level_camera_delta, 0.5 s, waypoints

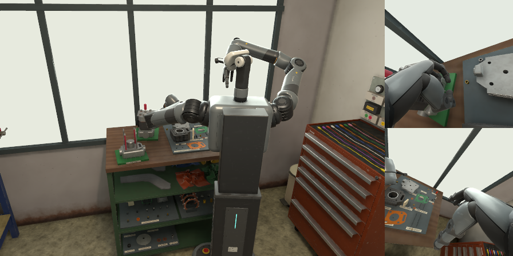R 211 491 1672, 0 100 0, 3 0 100, 96, tips 17 -13 122, 29 106 123, 6 107 125, -18 107 121. L -182 856 1907, 1 100 -1, 67 -1 -74, 8, tips 17 -29 108, 25 -64 109, 6 -44 74, -13 -40 66. Camera 957, 1 43 90, 100 -2 0

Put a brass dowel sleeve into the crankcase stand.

R500500500500500500500 L502559529501490500501t500500500i500499500m500500500r500500500
